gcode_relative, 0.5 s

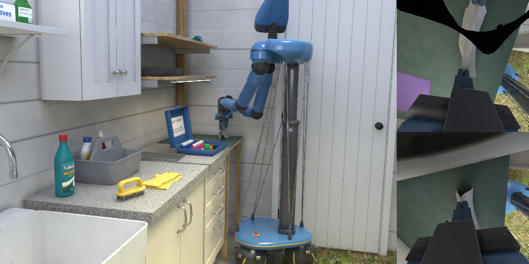R 434 -431 92, 9 -1 -100, -100 3 -9, 2. L 441 -277 94, 8 -18 -98, -100 4 -9, 3. Base. Camera -272 3079 538, 26 -96 -14, -97 -26 1

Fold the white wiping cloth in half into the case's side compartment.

T1 G91 G1 X1.4 Y4.8 Z19.5 A-0.2 B-2.8 C0.0 S0.0
T2 G91 G1 X1.6 Y4.9 Z19.9 A0.3 B-2.4 C0.0 S0.0
